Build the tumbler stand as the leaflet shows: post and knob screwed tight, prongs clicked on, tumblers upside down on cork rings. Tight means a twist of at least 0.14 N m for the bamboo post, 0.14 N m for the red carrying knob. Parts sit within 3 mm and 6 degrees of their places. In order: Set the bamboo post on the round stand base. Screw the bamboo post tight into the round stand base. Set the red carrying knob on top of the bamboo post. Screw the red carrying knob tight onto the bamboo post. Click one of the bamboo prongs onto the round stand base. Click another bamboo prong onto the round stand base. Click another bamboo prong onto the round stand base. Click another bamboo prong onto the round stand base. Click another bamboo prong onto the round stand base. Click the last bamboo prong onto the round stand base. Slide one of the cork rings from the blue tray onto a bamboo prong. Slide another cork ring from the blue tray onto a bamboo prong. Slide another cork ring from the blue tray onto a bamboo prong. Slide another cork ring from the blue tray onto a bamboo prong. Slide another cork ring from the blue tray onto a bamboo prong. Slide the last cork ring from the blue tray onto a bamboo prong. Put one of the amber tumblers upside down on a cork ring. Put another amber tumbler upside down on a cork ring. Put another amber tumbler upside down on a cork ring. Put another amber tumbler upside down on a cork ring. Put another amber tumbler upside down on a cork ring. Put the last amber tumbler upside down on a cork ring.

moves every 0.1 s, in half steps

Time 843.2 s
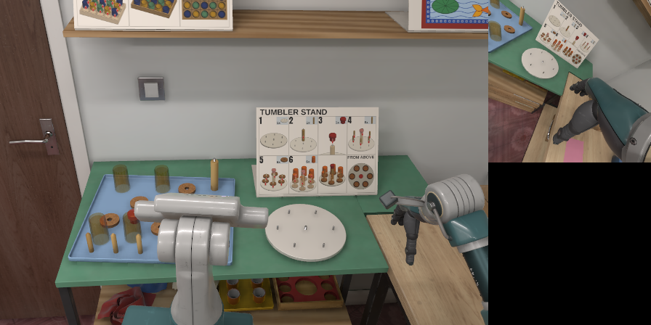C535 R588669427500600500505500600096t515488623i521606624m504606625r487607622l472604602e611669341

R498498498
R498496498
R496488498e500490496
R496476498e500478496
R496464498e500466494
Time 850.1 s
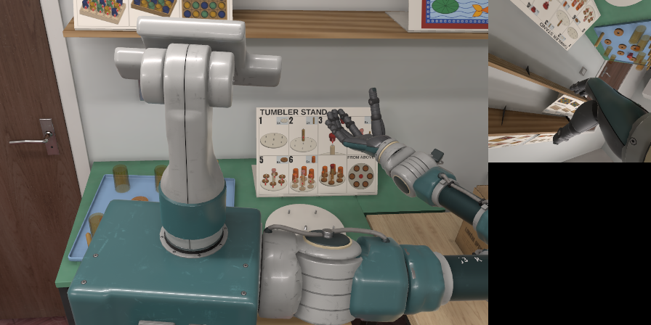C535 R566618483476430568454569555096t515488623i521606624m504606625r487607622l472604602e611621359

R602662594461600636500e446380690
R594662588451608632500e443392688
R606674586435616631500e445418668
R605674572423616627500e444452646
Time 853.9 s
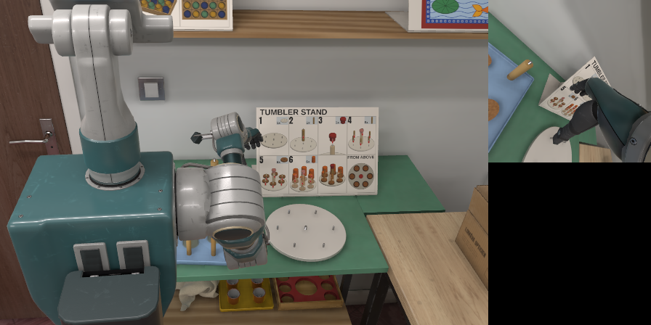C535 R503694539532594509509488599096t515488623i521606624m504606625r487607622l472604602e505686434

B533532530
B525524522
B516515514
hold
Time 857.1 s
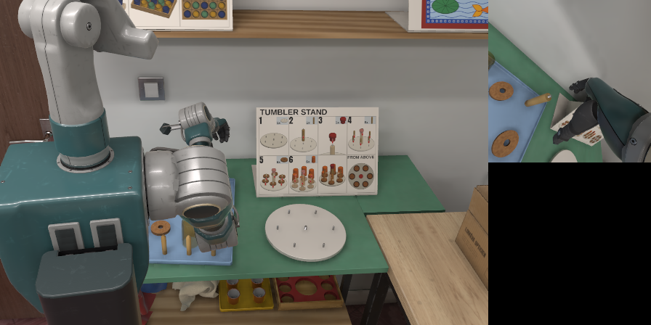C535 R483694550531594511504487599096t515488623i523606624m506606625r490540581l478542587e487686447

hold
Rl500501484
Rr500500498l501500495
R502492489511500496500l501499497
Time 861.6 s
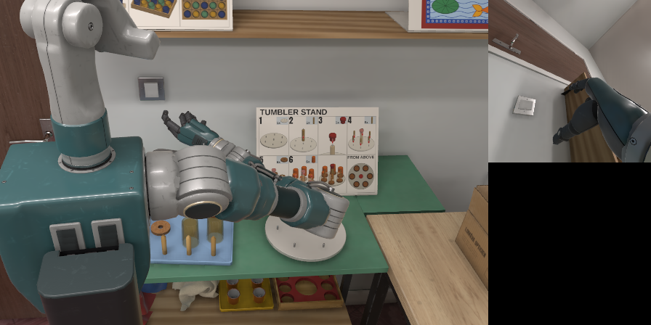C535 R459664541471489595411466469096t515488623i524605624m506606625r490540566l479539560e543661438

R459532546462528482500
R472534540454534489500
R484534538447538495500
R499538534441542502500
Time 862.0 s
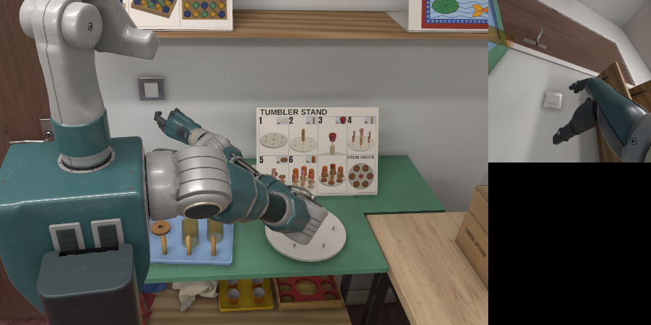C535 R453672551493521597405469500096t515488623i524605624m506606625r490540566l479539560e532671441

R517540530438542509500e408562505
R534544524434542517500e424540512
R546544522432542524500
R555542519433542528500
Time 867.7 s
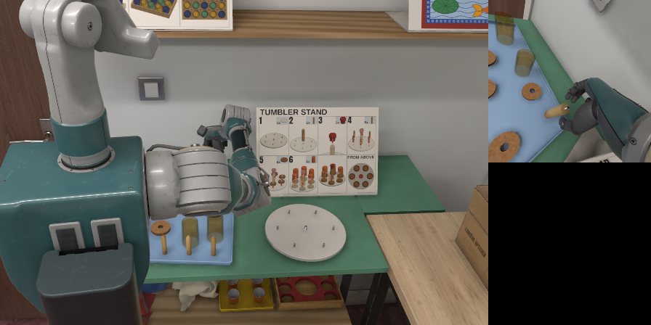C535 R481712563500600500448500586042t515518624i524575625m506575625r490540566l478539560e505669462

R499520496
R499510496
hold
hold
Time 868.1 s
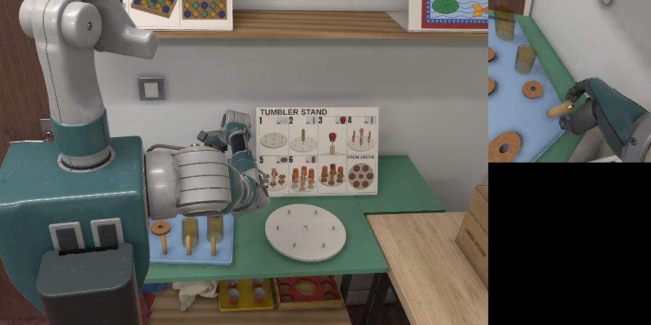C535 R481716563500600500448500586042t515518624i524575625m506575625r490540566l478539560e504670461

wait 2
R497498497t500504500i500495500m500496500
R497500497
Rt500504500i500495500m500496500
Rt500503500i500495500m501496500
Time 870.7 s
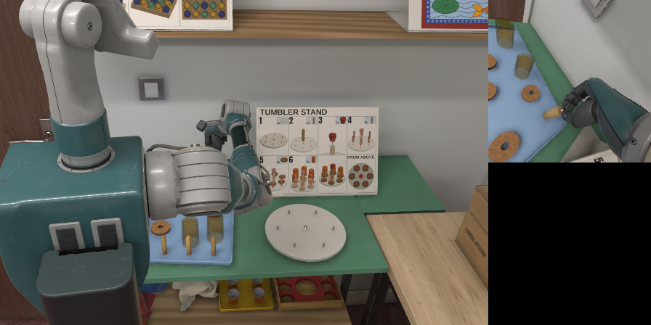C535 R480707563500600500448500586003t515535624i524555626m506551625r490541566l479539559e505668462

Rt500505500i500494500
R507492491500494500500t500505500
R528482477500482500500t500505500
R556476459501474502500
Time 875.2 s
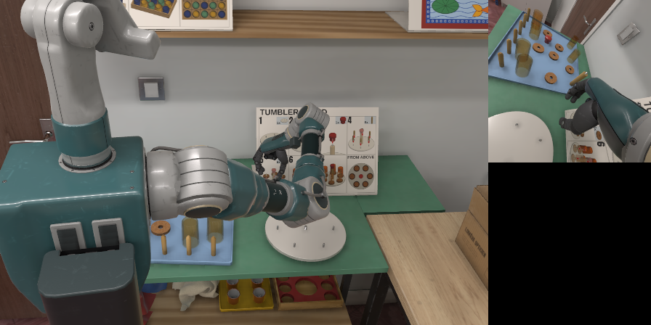C535 R522701534500600500408500539042t515519624i523575626m506575625r490541564l478539559e535663446

R393498569502520499500r500500502
R391498570502520499500r500499501
R391498570502520499500
R391498570502520499500
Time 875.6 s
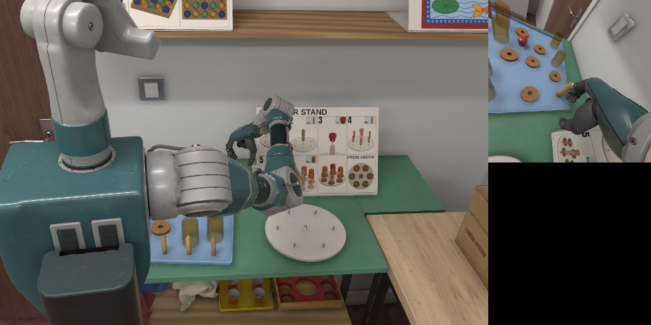C535 R500701549500600500414500552042t515518624i523575625m506575625r490540566l478539559e522664457

R393500570502518499500
R400502565502514499500
R426512547502512499500
R454520527502512499500
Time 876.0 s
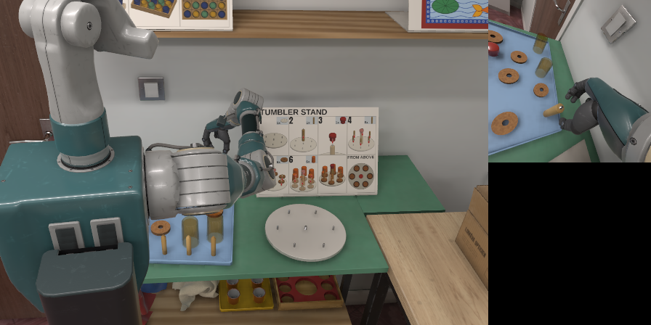C535 R481703562500600500420500560042t515518624i523575625m506575625r490540566l478539559e507660467

R480518509502510499500
hold
hold
hold
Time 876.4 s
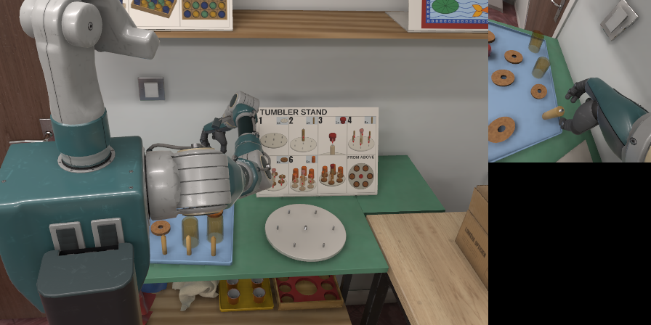C535 R480704562500600500422500563042t515518624i523575625m506575625r490540566l479539559e505661468

hold
R499516496
R499536496
R499546496
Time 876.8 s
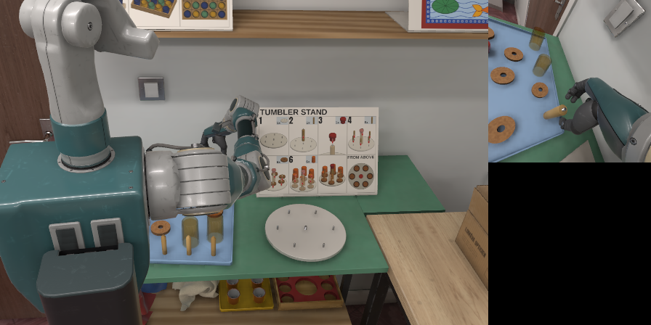C535 R480709563500600500422500563042t515518624i523575625m506575625r490540566l479539559e504661468

R499544496
R499534496
R499522496
hold
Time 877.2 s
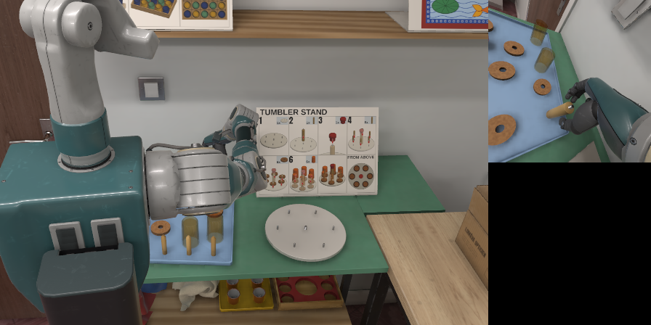C535 R480716563500600500422500563042t515518624i523575625m506575625r490540566l478539559e502662468

hold
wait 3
R499500496t500505500i500495500m500495500
hold
Rt500505500i500495500m500495500
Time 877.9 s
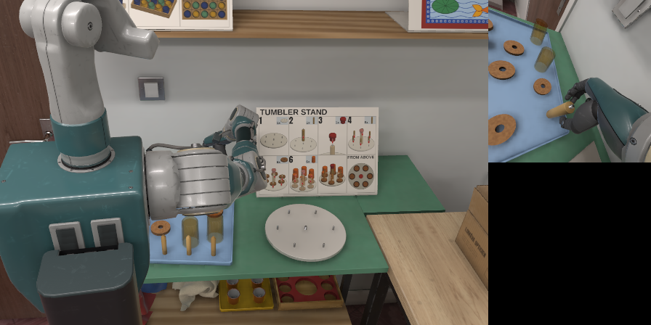C535 R480716563500600500422500563035t515522624i524572625m506572625r490540566l479539559e502662468

Rt500504500i500495500m500495500
Rt500504500i500495500m500495500
Rt500504500i500495500m500495500
Rt500505500i500495500m500495500
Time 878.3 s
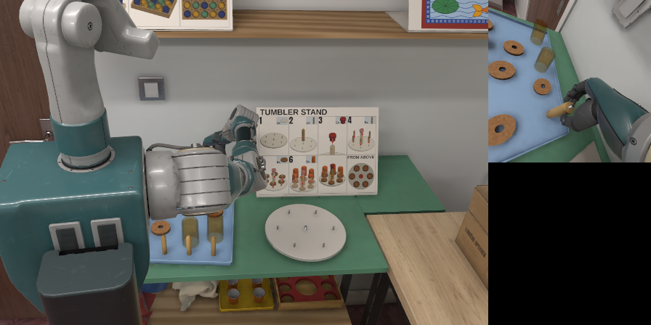C535 R480716563500600500422500563025t515526625i523566626m506566625r490540566l478539559e502662468

R498498494t500505500i500495500m500495500
Rt500500499i500499500m500495500
R498498494t500501500i500498500m500499500
R499492496t501509498i499495499m500497499
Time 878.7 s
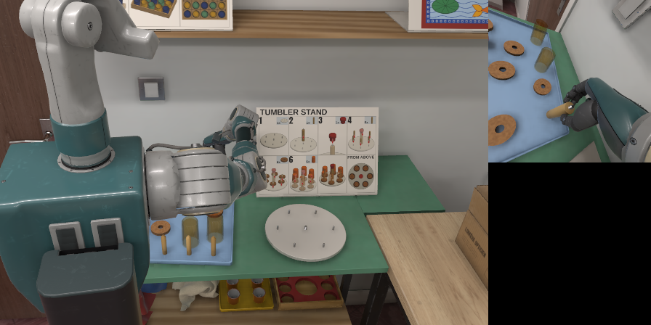C535 R480716563500600500422500563022t515526625i524564626m506562626r490540566l479539559e502662468

R499482496t501516496i499493498m500496497r500500497l501500497
R499468496t501515496m500495497
R498460494t501514496i499492497m500494497r500500497
R499460496m500493498r500500497l501500498
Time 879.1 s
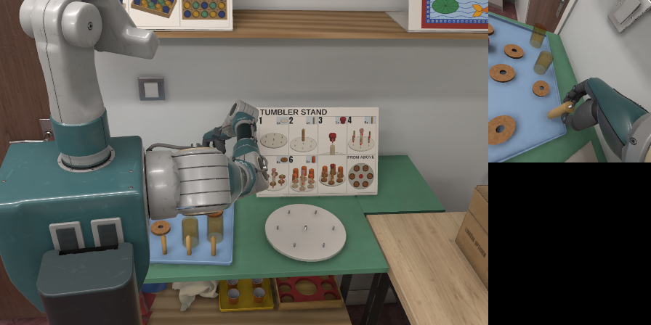C535 R480711563500600500422500563019t515529624i524564626m506562625r491540563l479539556e504662467

R499470496i499491498l500500498
R497482497t502514496r500500497l500500498
Rt502515496r500500497l500500498
Ri498491497m500493497l500501498
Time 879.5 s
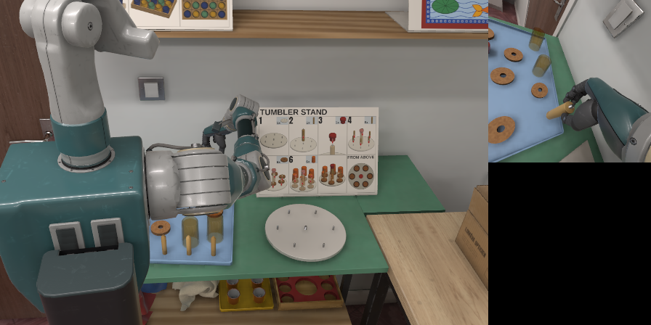C535 R480707563500600500422500563018t515529624i524563626m506562626r491540560l479539554e504661468

Rr499501498l500501498
R502496493500498500500t502516496
R519484481500492500500r500501499l500501499
R543476466500484500500t503517495r500501499l500501499
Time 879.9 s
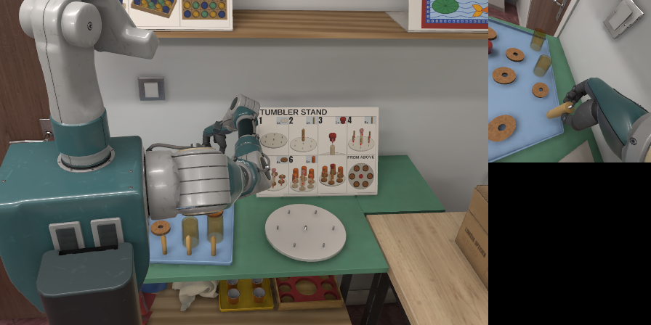C535 R481706562500600500421500561018t515529625i524563626m506562625r490541558l479540552e506661467

R572478447500482500500t503518495i498490497m499492497
R591488432500482500500r500501499l500501499
R602494424498480501500r500501499
R602496424499478503500
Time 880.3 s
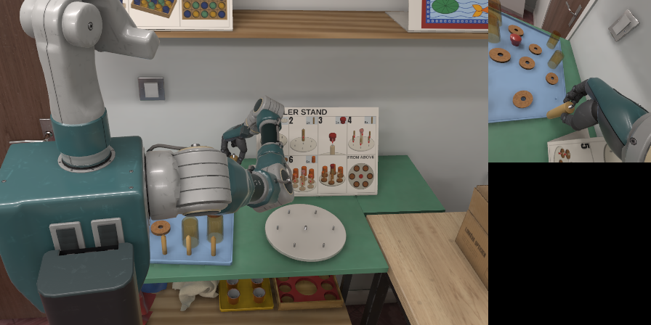C535 R499703549501600501413500550018t515529625i524563626m506561625r490542556l478542551e519664459

R602496424499478503500
R602498422498478501500
R602498424498478501500
R602498424498478501500
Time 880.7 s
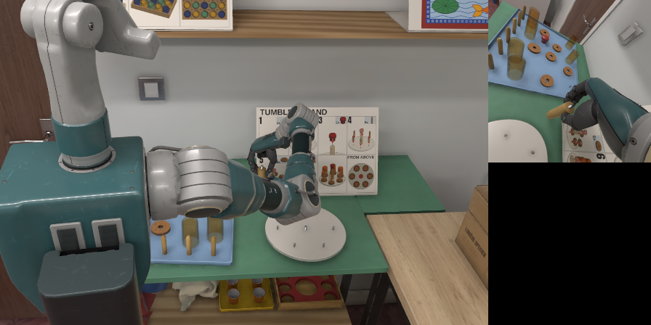C535 R521703534500600501406500535018t515529625i524563626m505561625r490542556l478542551e532664448

R602498424500480500500
R602496424500480500500
R601498424498482501500
R594502429498484501500
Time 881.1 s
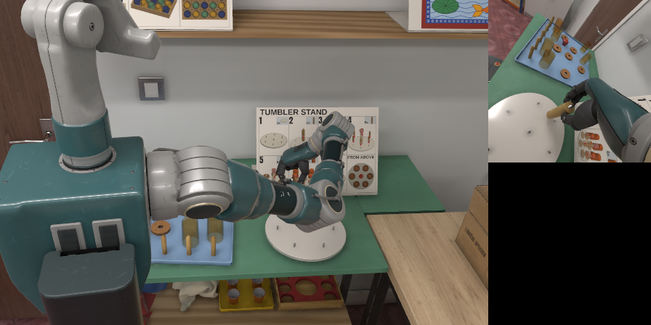C535 R542703519500600501402500522018t515529625i524563626m505561625r490542556l478542551e543660440

R568512446500484500500
R540520465500486500500
R515516482498490501500
hold
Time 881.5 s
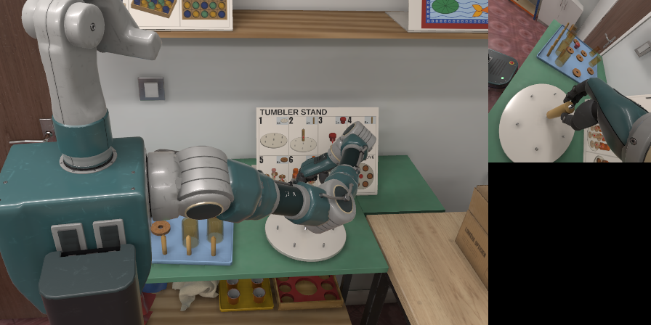C535 R553707511499600501401499512018t515529625i524563626m505561625r490542556l478542551e546658438

R497498497499500498500
hold
hold
hold
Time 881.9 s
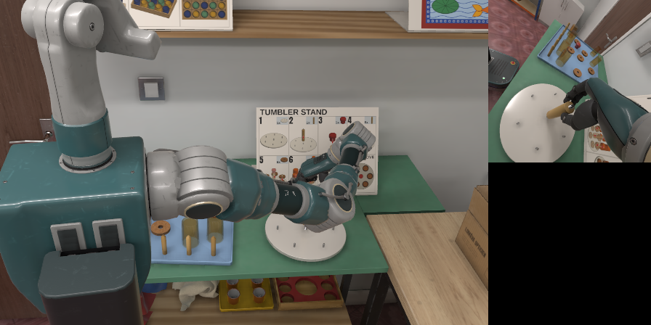C535 R553707512500600500401500512018t515529625i524563626m505561625r490542556l478542551e546658438

hold
Rt501518495r499501500
hold
hold
R499504496
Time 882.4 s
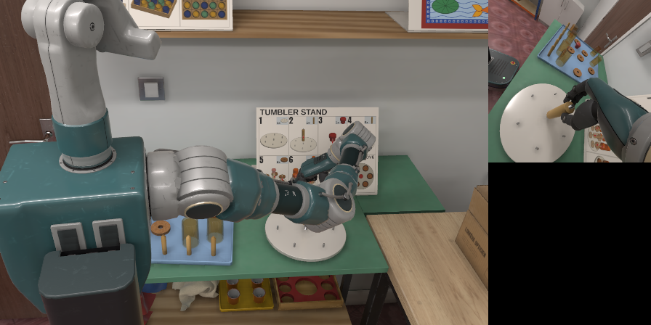C535 R553707512500600500401500512018t515529625i524563626m505561625r490543556l478542551e546658438

R501510496
R499512496
R497510497
R497508497
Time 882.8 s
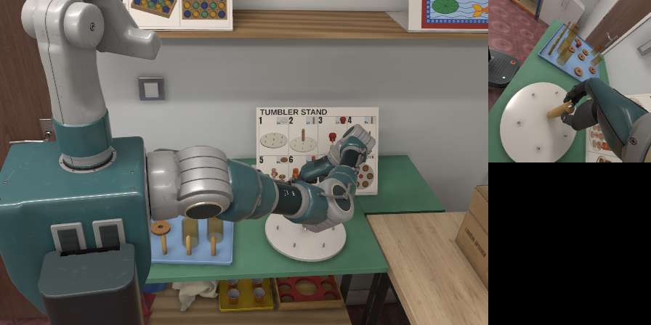C535 R553710512500600500401500513018t515529625i524563626m505561625r490543556l478542551e545658438

R497508497
hold
R496502495
hold
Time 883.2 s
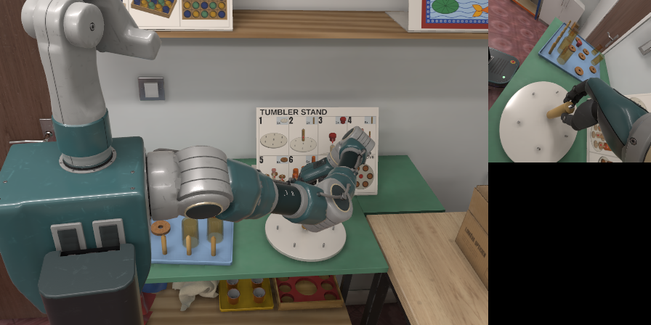C535 R553711512500600500401500512018t515529625i524563626m505561625r490543556l478542551e545658438

hold
hold
R499502496t502516495i499490497m501494497
R499506496t502514496i499491497
R497506497t502513496m500495498
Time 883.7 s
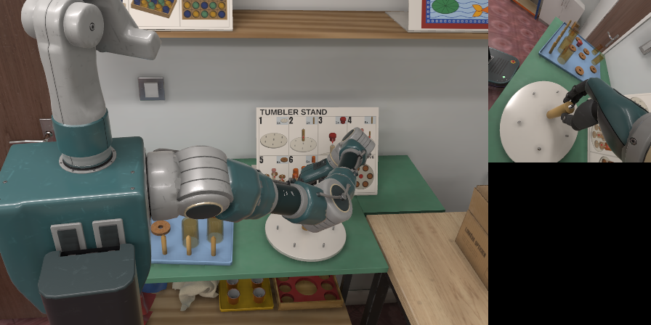C535 R554712512500600500401500512018t515529625i524563626m506562625r490543556l478542551e545659439

R497502497500504500500i498492497
R498500494501530497500
R498498494501560497500t502515496i498490497m500493497
R498498494501590497500t502518495i498489497m500492497
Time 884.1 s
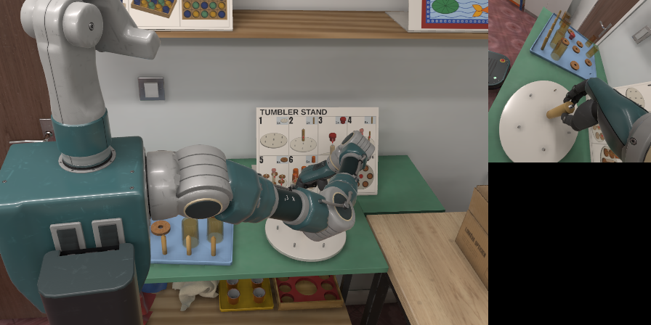C535 R553712512501600500405501532018t514529624i524563625m506562625r490543556l478542551e546662432

R498500494499608498500t503519494i498488496
R498498494499616498500
R498498494501616497500t504518495e485544416
R498498494501614497500
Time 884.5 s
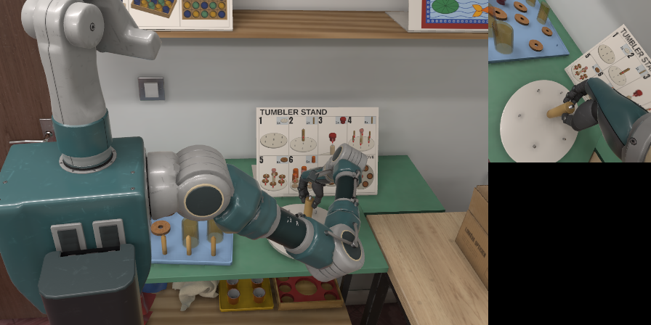C535 R554712511500600499456501590018t513530624i524563625m506562625r490543556l478542551e547670412

R496498495501614497500t505517495i498489497e460550459
R497500497501616496500
R497498497501620496500t504515496i498490497m500492497e429562514
R497498497501620496500m500493497
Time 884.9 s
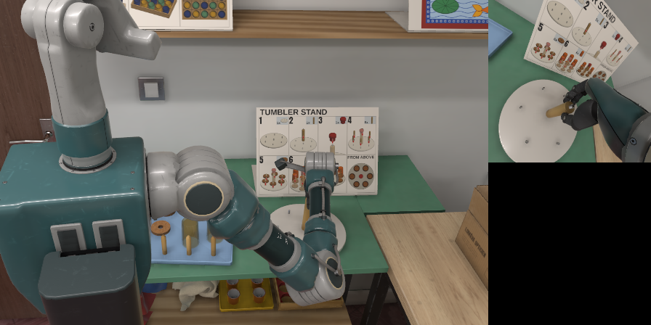C535 R554712511500600500535500594018t515530624i524563626m506562625r490543556l478542551e537681407

R497500497499620496500t503514496i498490497
R497498497499620496500
R497498499499620496500t503513496
R497498499499620496500
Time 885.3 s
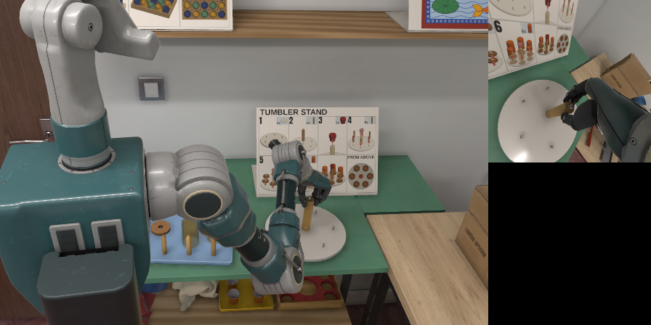C535 R554712511499600500593501537018t515529624i524563626m506562625r490543556l478542551e520689422

R497498499499620496500
R496498499499608496500t503516496
R496498499499588496500t504518495
R496496499497556499500
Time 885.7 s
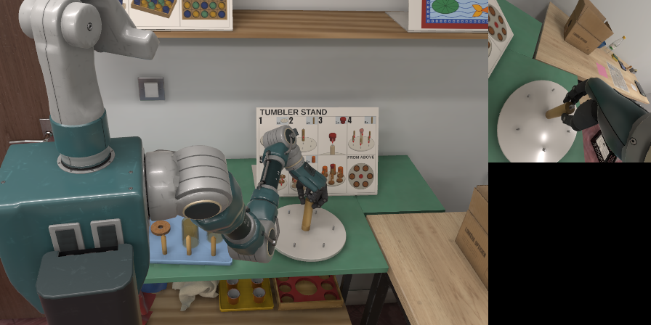C535 R554713511500600500593500464018t514529624i524562626m506562625r490543556l478542551e508685441

R497496499497524499500
Ri498490497
hold
R497498499
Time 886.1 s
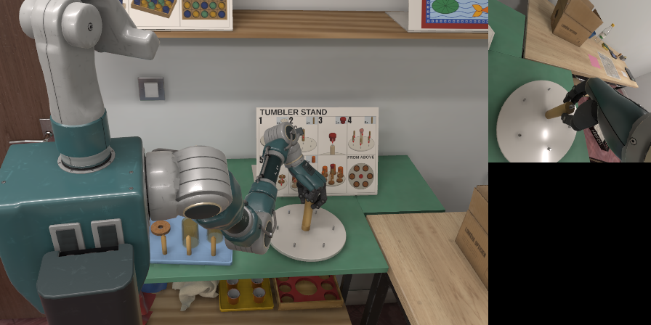C535 R554713511500600499589500454018t514529624i524563626m506562625r490543556l478542551e506684444

Rt505516496
hold
hold
Rt503510497i499494498m500496498
R497496499t500502500i500499500m500499500
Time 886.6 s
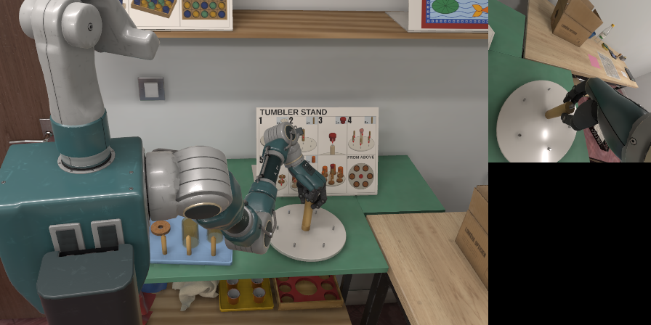C535 R553713511500600499589500454019t515529624i524563626m506562625r490543556l478542551e506684444

Rt500499500i500501500m500501500e509496501
R499496498500496500500t500498500i500501500m500501500
R499496496500472500500t500498500i500502500m500502500
R497496497501442502500t500498500i500502500m500502500
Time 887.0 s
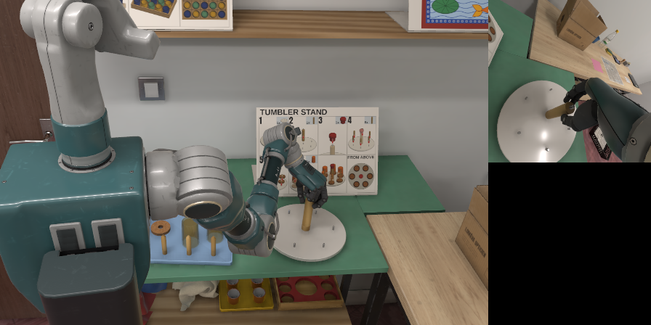C535 R553712511500600499594500466024t514527625i524565626m506565626r490543556l478542551e508685442

R496496495501412502500t500495500i500507500m500507500r500499502l500499502
R498496494501396502500t501496500m500507499r501497504l500499503e556522406
R498498494501388502500i499504499r500498506l501498506
R499498496501386504500m500501500r500499503l501499504
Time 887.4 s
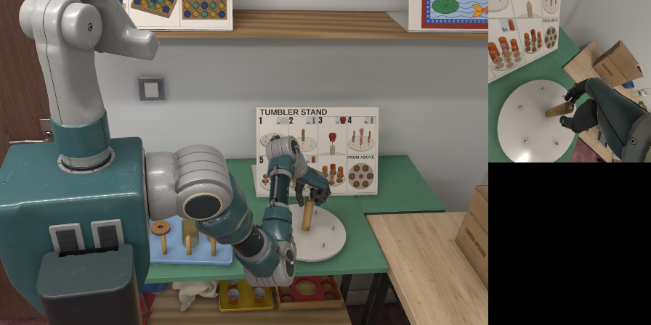C535 R553712511500600499593500538034t515523625i524571625m506572625r490540561l478540555e518689424

R499500498501386504500r500500502l500500503
R499498498501386504500m500499500r500500502l500500502e583464424
R499498498501386504500
R501498497501386504500r500500502
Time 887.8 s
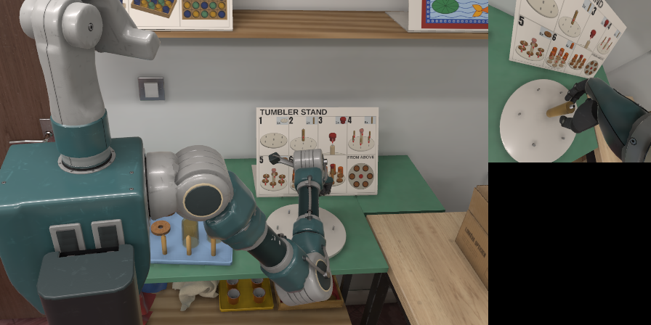C535 R553712511501600499536501593034t515522625i523571625m506571625r490540563l478540558e534683409

R501498497501386504500r500500502l500500501
R501496497501386504500r500500502e563438510
R499496498502386506500r500500502
R500498500502386506500
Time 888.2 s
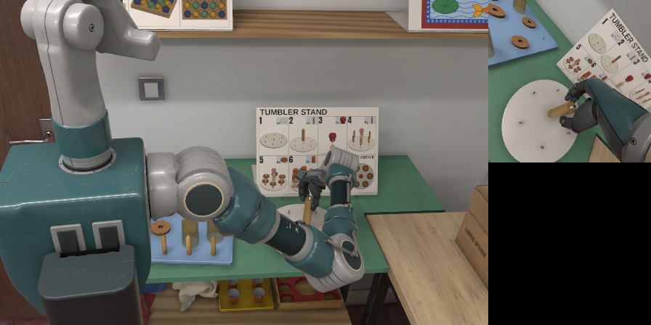C535 R553712511501600499457501590034t515522625i523571625m506571625r490540566l478540559e547671409

R502496499502386506500l501499501
R499496498501386504500
R499496498499388504500
R499496498499392504500
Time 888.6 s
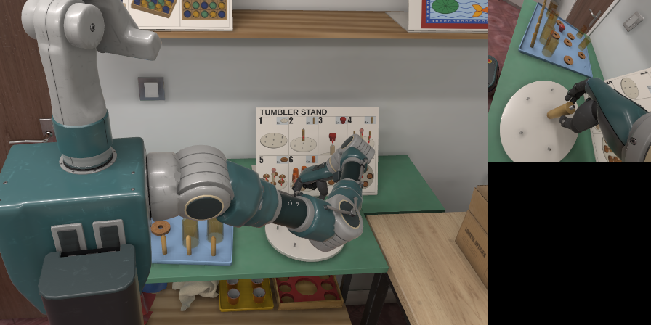C535 R553712511500600500405500532034t515522625i523571625m506571625r490540566l479539560e548661428

R499494498499404503500
R498494494499420503500
R497494492498450501500
R497496492500480500500
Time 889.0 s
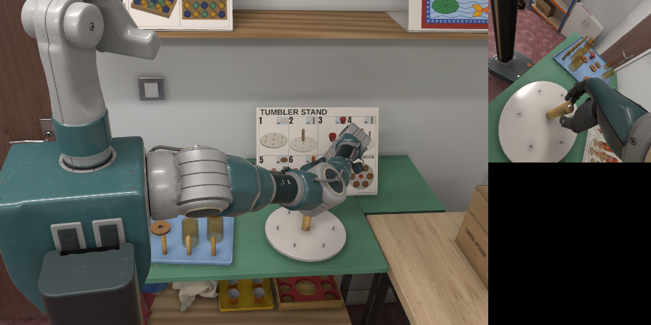C535 R553712512500600500401500485034t515522625i523571625m506571625r490540566l479539560e542654446

R497498492500496500500
hold
hold
hold
